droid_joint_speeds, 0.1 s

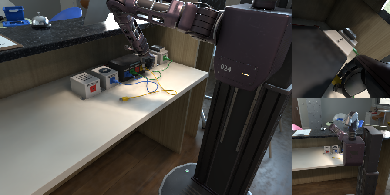R joints 115 57 116 111 3 -2 -89, -55 -548 797, -6 -6 -100, -96 -26 8, 8, tips 11 26 105, 16 50 106, 3 44 106, -11 41 103, -24 42 92. Torso joints 601. Base. Camera 741 228 1257, -62 -59 -51, -71 71 4

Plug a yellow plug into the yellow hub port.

[0.05, -0.02, -0.04, 0.31, -0.02, -0.29, 0.01, 1.00, 0.000, 0.000, 0.000, 0.000, 0.000, 0.000, 0.000, 0.000, 0.000, 0.000, 0.000, 0.000, 0.000, 0.000, 0.000, 0.000, 0.000, 0.000, 0.00]
